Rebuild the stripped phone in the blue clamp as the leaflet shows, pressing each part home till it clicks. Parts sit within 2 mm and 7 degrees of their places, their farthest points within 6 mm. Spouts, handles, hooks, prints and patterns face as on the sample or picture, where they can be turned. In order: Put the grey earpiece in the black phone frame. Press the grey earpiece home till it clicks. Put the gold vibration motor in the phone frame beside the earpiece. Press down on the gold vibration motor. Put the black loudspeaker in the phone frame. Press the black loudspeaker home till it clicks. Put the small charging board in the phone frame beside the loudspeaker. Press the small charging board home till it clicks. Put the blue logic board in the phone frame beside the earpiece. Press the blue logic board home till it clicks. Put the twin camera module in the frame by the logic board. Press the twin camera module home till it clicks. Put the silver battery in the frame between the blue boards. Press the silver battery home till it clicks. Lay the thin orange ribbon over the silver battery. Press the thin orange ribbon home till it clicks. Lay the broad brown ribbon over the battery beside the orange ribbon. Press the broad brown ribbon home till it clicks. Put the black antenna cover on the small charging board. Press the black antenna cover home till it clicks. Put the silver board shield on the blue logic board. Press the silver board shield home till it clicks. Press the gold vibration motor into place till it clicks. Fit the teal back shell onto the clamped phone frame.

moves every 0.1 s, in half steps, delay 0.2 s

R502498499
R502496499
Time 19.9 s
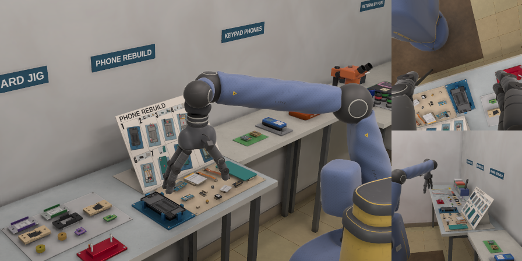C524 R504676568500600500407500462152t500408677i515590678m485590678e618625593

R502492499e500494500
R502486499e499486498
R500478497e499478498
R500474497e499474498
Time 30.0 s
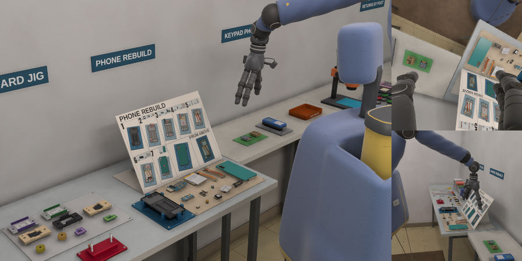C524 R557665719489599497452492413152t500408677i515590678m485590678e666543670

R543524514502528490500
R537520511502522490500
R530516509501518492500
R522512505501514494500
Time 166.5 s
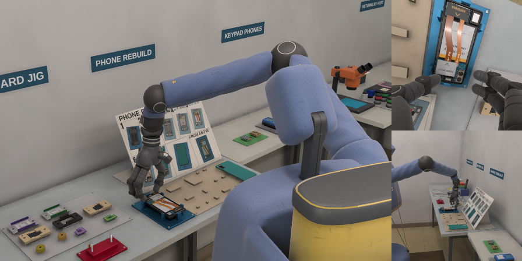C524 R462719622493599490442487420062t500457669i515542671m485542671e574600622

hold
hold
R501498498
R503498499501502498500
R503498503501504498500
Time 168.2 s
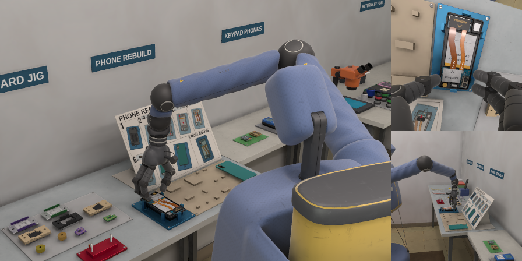C524 R469719621492599490436488424062t500457669i515542671m485542671e580600623

R512498487
hold
hold
R488498504501504498500
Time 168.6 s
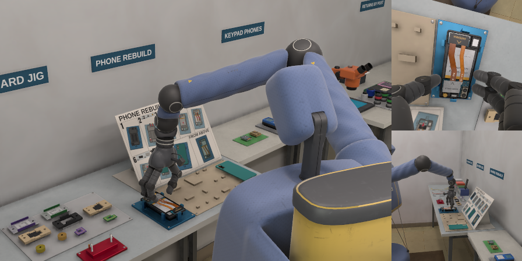C524 R474718617492599491436488424062t500457669i515542671m485542671e586599625

R474498511501506498500
R458500519501510498500e460506492
R449502525503512499500
R455502521503510499500
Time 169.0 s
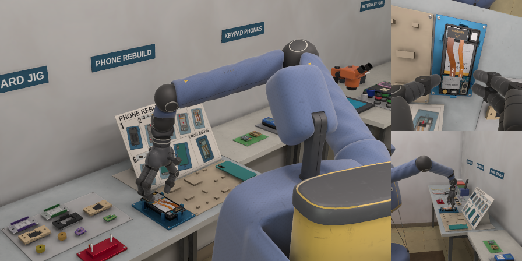C524 R470718619493599491433488426062t500457669i515542671m485542671e583600624

R468504515503508499500
R486504507
R496506500
hold
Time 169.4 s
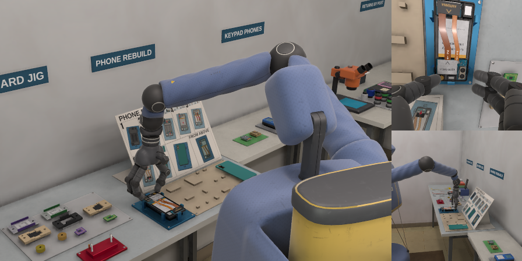C524 R462720624493599492428490431062t500457669i515542671m485542671e573601622

R499500497
R498500495
hold
R497498497
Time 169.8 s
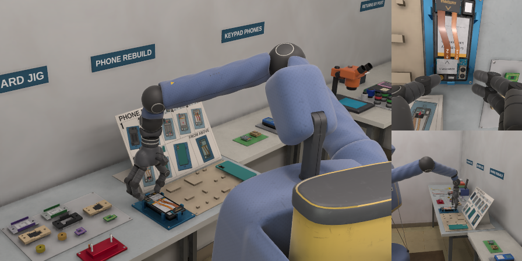C524 R461721624493599493428490431062t500457669i515542671m485542671e573602622

R497500497
R498500495
R498498495
hold
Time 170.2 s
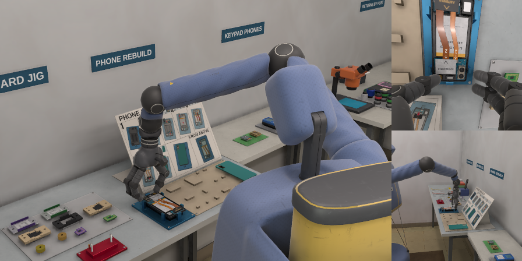C524 R461721623493599493428490431062t500457669i515542671m485542671e572602622

R498498495
hold
hold
R499498497
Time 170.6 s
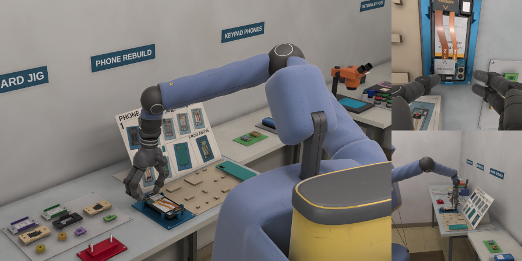C524 R461721623493599493428490431063t500456669i515542671m485542671e572602622

hold
hold
hold
hold
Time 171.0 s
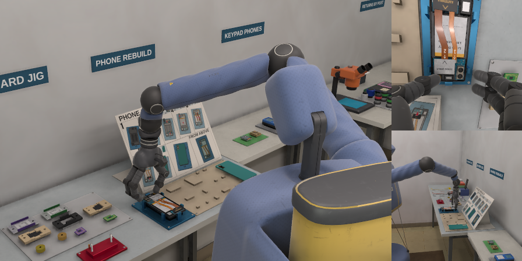C524 R461721623493599493428490431063t500456669i515542671m485542671e572602622

hold
hold
Rt500502500
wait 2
Rt500501499
R499496497
R499494497
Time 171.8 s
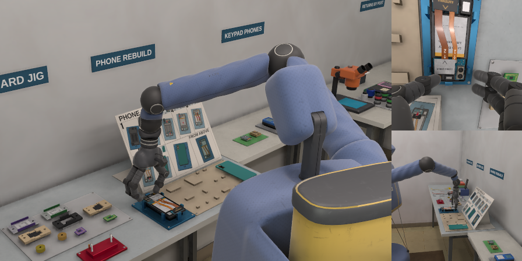C524 R461721623493599493428490431062t500457670i515542671m485542671e572602622

R499492497
Rt500501500
R497494497
R497494497t500500501
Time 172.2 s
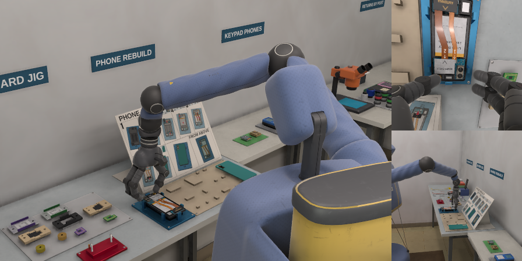C524 R461720623493599493428490431062t500458669i515542671m485542671e572602622

R498494495
Rt500499500
R497494497
hold
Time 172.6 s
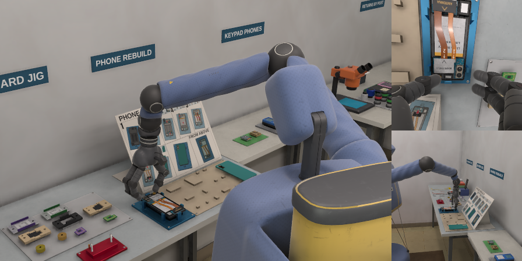C524 R460720623493599493428490431062t500457669i515542671m485542671e572602622

hold
hold
hold
R500496496
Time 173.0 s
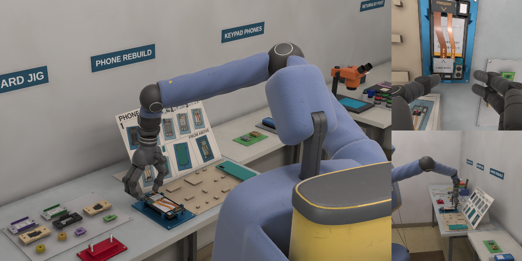C524 R460719623493599493428490431063t500457669i515542671m485542671e572601622

hold
R501498498
R500500500
R502502501
R502502501
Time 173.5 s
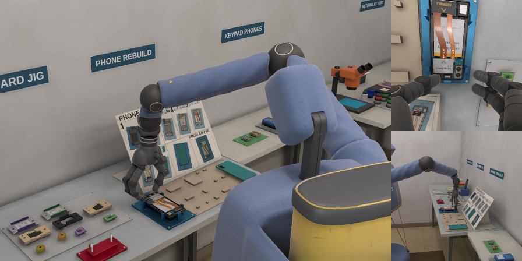C524 R460719623493599493428490431063t500457669i515542671m485542671e572601622

R500502500
R500500500
R502500501
R504498502
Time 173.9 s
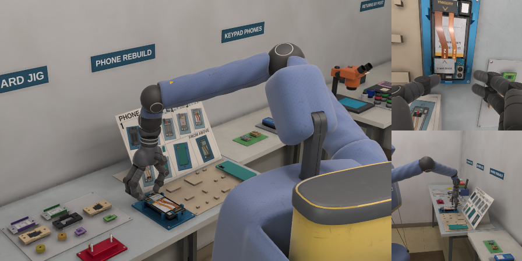C524 R460720623493599493428490431063t500457669i515542671m485542671e572602622

R506496502
R509492506
R508492507
R505494504
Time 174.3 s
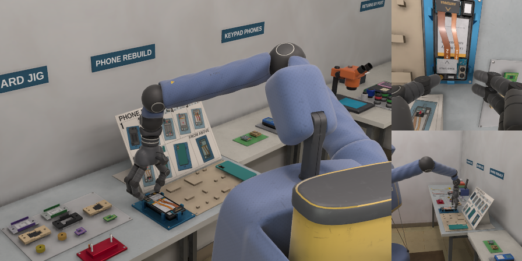C524 R462720624493599493428490431063t500457669i515542671m485542671e573602622

R500496500
R499496497500500500500
hold
Rt500503498i500496494m500496494
R501498503t500510491i500488489m500488489
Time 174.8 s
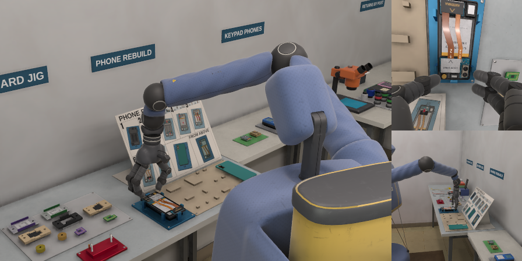C524 R463719625493599493428490431063t500457669i515542671m485542671e574601623

R504500506503502497500t500512490m500488490
R506500511504504495500i500490494m500490494e486492492
R508500516507506494500i500491499m500491499
R512500522508506490500t500502499i500488500m500488500
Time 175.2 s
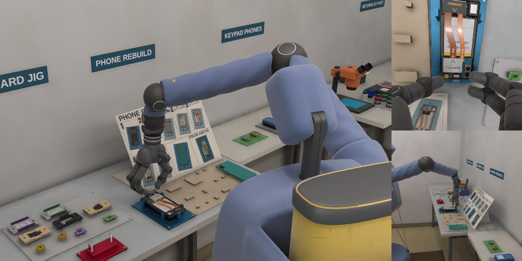C524 R463719627494600494427491432041t500467661i515531661m485531661e574601622

R512502522508506490500t500502500i500494500m500494500
R512502522508508490500t500505501i500494500m500495500
R511502520507506492500t500509500i500497500m500497500
R507500514507504494500t500501499i500499499m500499499
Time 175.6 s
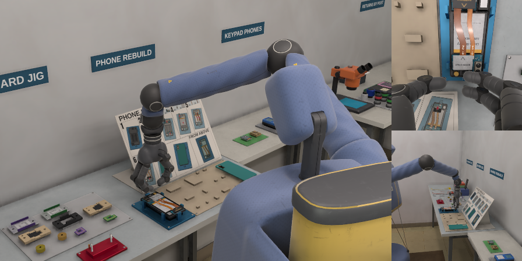C524 R466720632500600499424499435028t500470659i515521660m485521660e571599620

R505500509504502495500t500502499i500497499m500496499
R501504503t500504500i500499500m500499500
R500510500
R501512498t500502500
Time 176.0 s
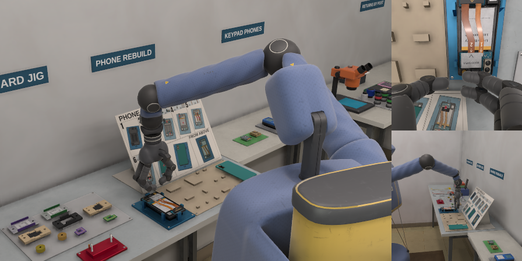C524 R468721635504600502422505437021t500475658i515518660m485518659e568598619

R499512497t500501499i500498499m500498499
R497514497t500502500i500499500m500500501
R497514497t500502499i500499499m500499499
R499512497t500503499i500498499m500498499
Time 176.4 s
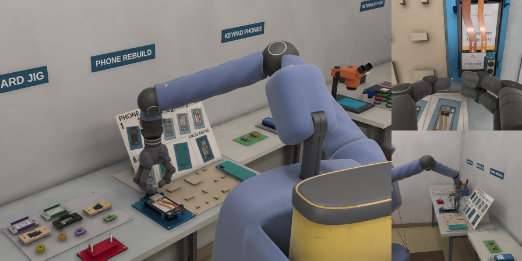C524 R468724635504600503422505437016t500479658i515517660m485517660e567600619

R499512497t500501500i500502501m500501500
R499514497t500500501i500503503m500501501
R499518497
R498522499i500505506
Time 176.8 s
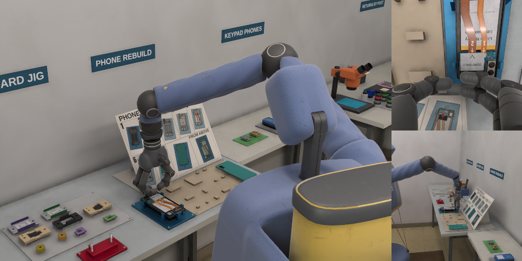C524 R467726635504600502422504437012t500481658i515514656m485517660e567602620

R500524500503500499500i500506508
Ri500508509
Ri500509511
Ri500510511
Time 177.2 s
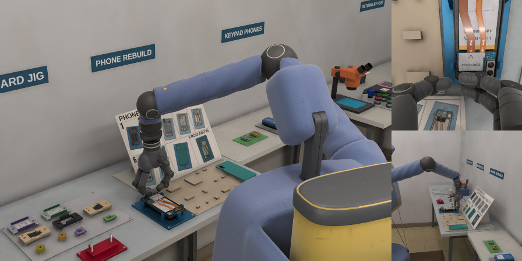C524 R467727634504600502422504437012t500481659i515512653m485517660e566603620

Ri500511512
Ri500512513
R504516502i500513514
R504508502i500514514
R504504500i500514514
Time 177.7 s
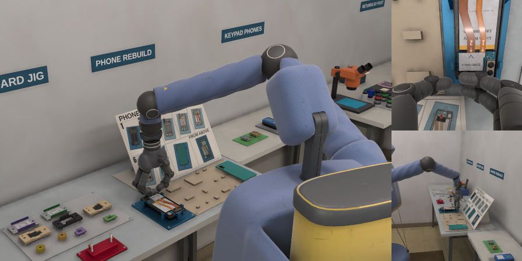C524 R467726635503600502422504437012t500481659i515513654m485517660e566603620

R503500499i500514512e497494497
R503492499i500514511e496490494
R504488500i500514509
R518486514502498501500i500513507
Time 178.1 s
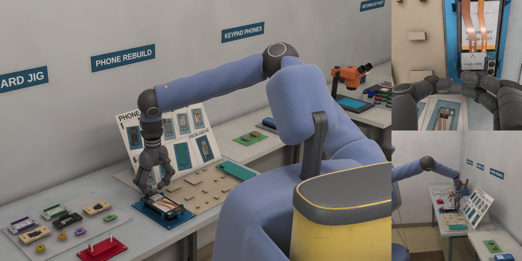C524 R468724635504600502422504437014t500481659i515517662m485517660e567601620

R534486533499494502500i500513506
R551488551498492504500i500507503
R555488557496490505500i500495497e560498518
R548492552498492504500i500484493e547498513
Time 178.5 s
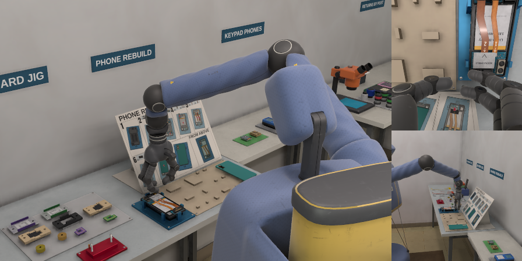C524 R473722640503600501424503435024t500481659i515536671m485517660e572599621

R534494538499496502500i500463487
R522490526i500451484
Ri500443482
Ri500437479
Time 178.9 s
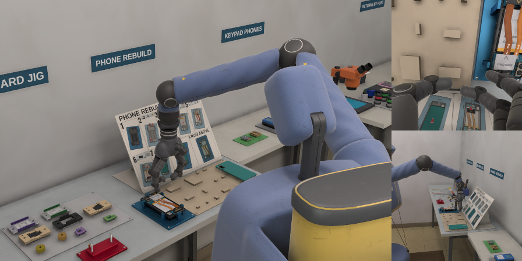C524 R479722647500600499428499431040t500481659i515568672m485517660e581599623

R515488517i500433475
Ri500430471
Ri500428470
Ri500426468
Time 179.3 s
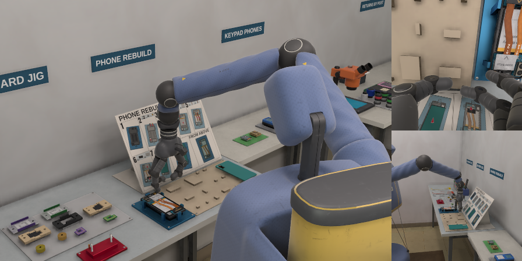C524 R479722647500600500428500431039t500481659i515566672m485517660e581599623

Ri500424466
Ri500423466
hold
hold
R516492515i500425465
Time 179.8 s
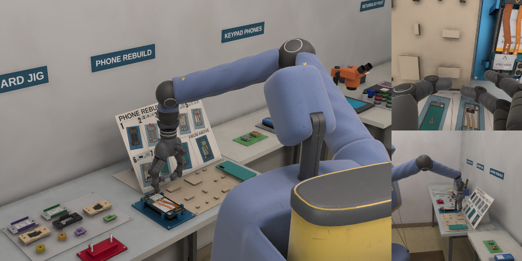C524 R479722646500600499428499431038t500481659i515564673m485517660e581599623

R506496507
R499500497
R494502493
R491502490
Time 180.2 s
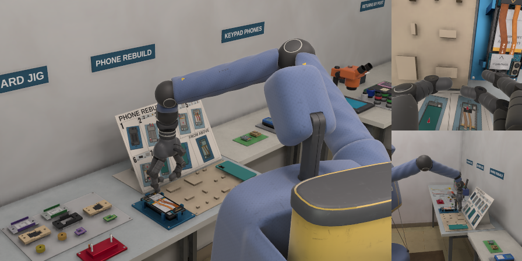C524 R477722645499600499428499431034t500481659i515557673m485517660e580599623

R491502490
R493500491t500501499
R493498491e478496491
R494494493t500500499e480494492
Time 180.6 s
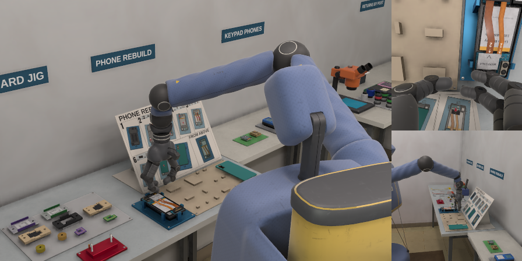C524 R472724640499600499427499431021t500481659i515531666m485517660e575601623

R495486496t500499501i500464474
R492478493i500502502
R492476493i500522517
R495482496i500525518
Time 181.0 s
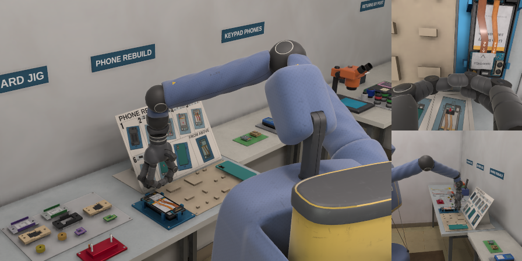C524 R470722638500600499427499432001t500481658i515491640m485517660e573599621

hold
Ri500509505
Ri500504502
Rt500498500i500505501m500503500
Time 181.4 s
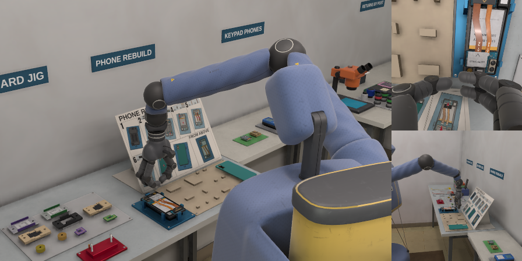C524 R469720638500600499427500431012t500481659i515514658m485517660e573598620

R497496497t500489500i500512500m500511500
R496494494t500482502i500520504m500519504
R494494489t500481508i500518508m500518508
R493494484499500502500t500486510
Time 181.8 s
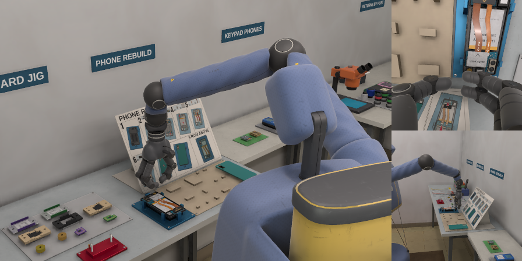C524 R469720638500600499428500431020t500478659i515520660m485520660e572598620

R490494481498500504500i500508507m500508507
R489494480497500503500
R486494477497500503500t500496502m500503502
R485496474497500503500t500499500
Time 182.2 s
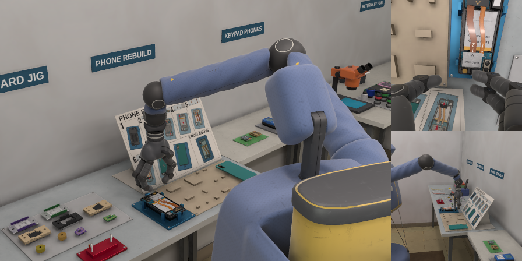C524 R468719635499600499427498431058t500458668i515539668m485539669e573598620

R487496473497500503500
R489498474496500505500t500502499
R488498476496500505500
R488498478497500503500
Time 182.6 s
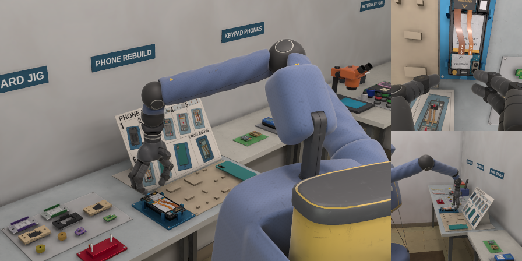C524 R465718630497600496428495431063t500456670i515542671m485542671e572599621

R489498480
R492498484499500502500
R494498489498500504500
R497500492
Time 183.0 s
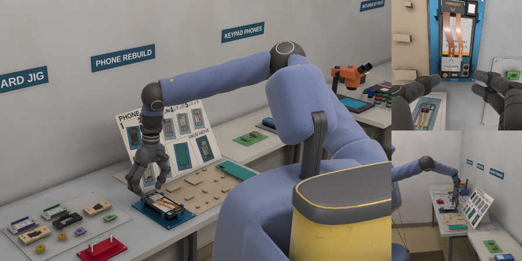C524 R462719625494600494428492431062t500457669i515542671m485542671e573601622

hold
R497498497
hold
hold
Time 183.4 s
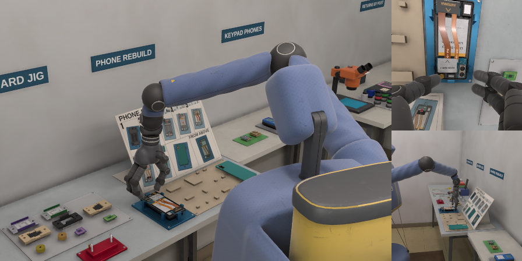C524 R461719624493599493428490432062t500457669i515542671m485542671e573601622

R501502498
R501506498498498499500
R499508497
R499506497500500500500e494504500
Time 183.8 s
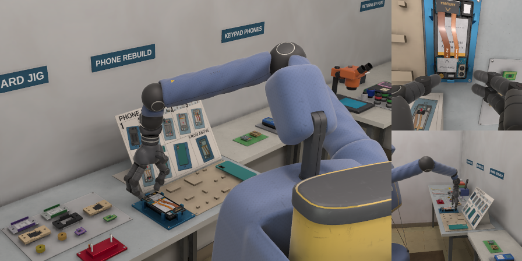C524 R461719624493599493428490432062t500457669i515542671m485542671e573601622

R500502496
R500498496
R497500497
hold
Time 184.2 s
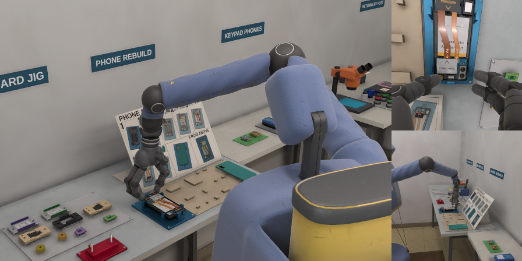C524 R461721624493599492428490431062t500457669i515542671m485542671e573602622

R497498497
R498498495
R498498495
R498498495
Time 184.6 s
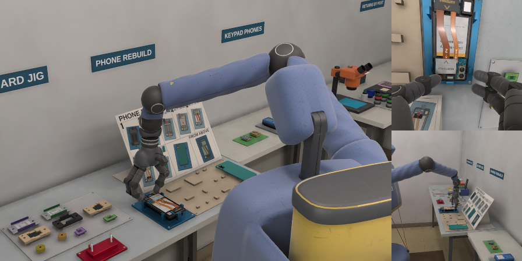C524 R461721624493599492428490431062t500457669i515542671m485542671e572602622

R495498496
R495498496
R498496495
hold
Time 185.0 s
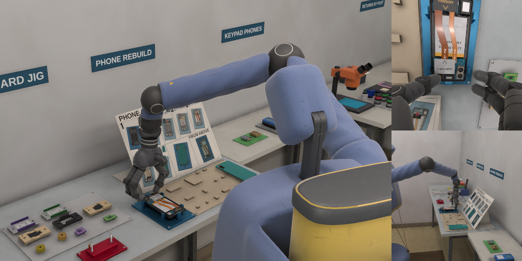C524 R460721623493599493428490431063t500457669i515542671m485542671e572602622

R497496497
R497494497
hold
R498494495t500502499
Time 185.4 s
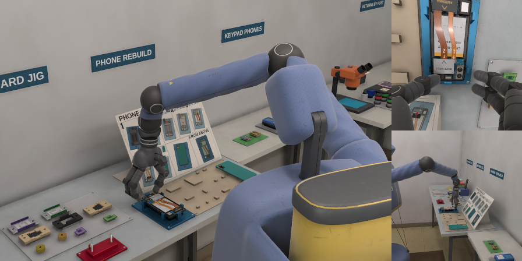C524 R460721623493599493428490431064t500456670i515542671m485542671e572602622

hold
R497496497t500503499
R497496497
hold
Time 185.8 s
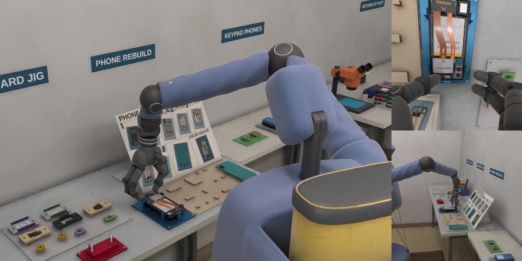C524 R460720623493599493428490431063t500456669i515542671m485542671e572601622

R498498495t500502500
hold
hold
hold
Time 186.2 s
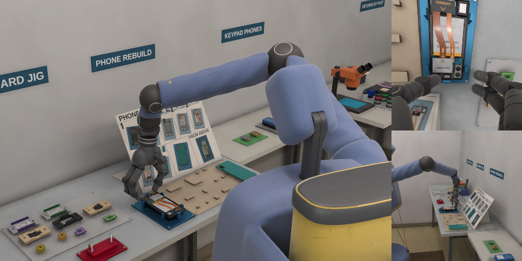C524 R460719622493599493428490431062t500457669i515542671m485542671e571601621

hold
hold
R497498497
hold
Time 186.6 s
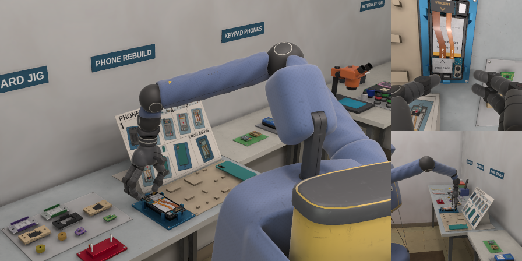C524 R460719622493599493428490431063t500457669i515542671m485542671e571601621

hold
R501500498t500502501
R503502499
hold
